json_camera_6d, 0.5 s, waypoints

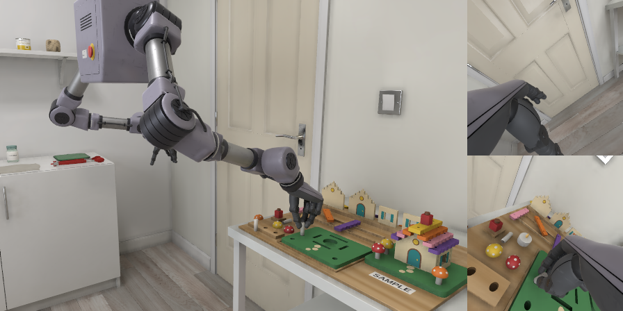R 197 194 1025, 1 98 18, 81 -11 57, 3, tips 15 36 124, 21 55 125, 5 55 125, -12 42 56, -28 40 51. L -332 29 1696, -2 98 19, -81 10 -58, 96, tips 15 12 123, 26 -105 124, 5 -106 125, -16 -106 122, -40 -102 103. Base. Camera 1237, 1 -98 -18
{"right": {"position": [0.197, 0.194, 1.025], "rotation": [-0.584, -0.141, 0.799, 0.811, -0.108, 0.574], "gripper": 0.003, "thumb": [0.015, 0.036, 0.124], "index": [0.021, 0.055, 0.125], "middle": [0.005, 0.055, 0.125], "ring": [-0.012, 0.042, 0.056], "little": [-0.028, 0.040, 0.051]}, "left": {"position": [-0.332, 0.029, 1.696], "rotation": [0.590, 0.163, -0.791, -0.807, 0.099, -0.582], "gripper": 0.096, "thumb": [0.015, 0.012, 0.123], "index": [0.026, -0.105, 0.124], "middle": [0.005, -0.106, 0.125], "ring": [-0.016, -0.106, 0.122], "little": [-0.040, -0.102, 0.103]}, "base": [0.000, 0.000, 0.000]}

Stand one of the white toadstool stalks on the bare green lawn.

{"right": {"position": [0.197, 0.204, 1.027], "rotation": [-0.584, -0.141, 0.799, 0.811, -0.108, 0.574], "gripper": 0.000, "thumb": [0.016, 0.048, 0.120], "index": [0.020, 0.048, 0.122], "middle": [0.005, 0.049, 0.122], "ring": [-0.012, 0.042, 0.056], "little": [-0.027, 0.040, 0.051]}, "left": {"position": [-0.332, 0.028, 1.696], "rotation": [0.590, 0.155, -0.792, -0.807, 0.102, -0.581], "gripper": 0.096, "thumb": [0.015, 0.012, 0.123], "index": [0.026, -0.105, 0.124], "middle": [0.005, -0.106, 0.125], "ring": [-0.016, -0.106, 0.122], "little": [-0.040, -0.102, 0.103]}, "base": [0.000, 0.000, 0.000]}
